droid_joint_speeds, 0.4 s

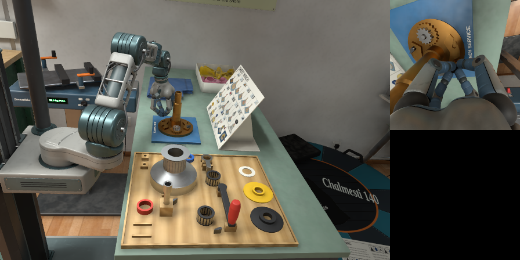R joints 24 -96 37 80 10 57 -61, 399 378 925, 12 6 -99, -56 83 -2, 2, tips 0 -10 156, 18 0 157, 0 11 156, -20 0 157. Torso joints 583. Base. Camera 374 -851 1550, 13 86 -50, 99 -9 10

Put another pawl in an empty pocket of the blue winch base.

[0.01, 0.00, 0.03, 0.02, -0.01, -0.05, 0.01, 1.00, 0.000, -0.005, 0.003, 0.008, 0.000, 0.005, 0.000, 0.008, 0.005, -0.008, 0.000, 0.005, 0.000, 0.000, 0.000, 0.000]
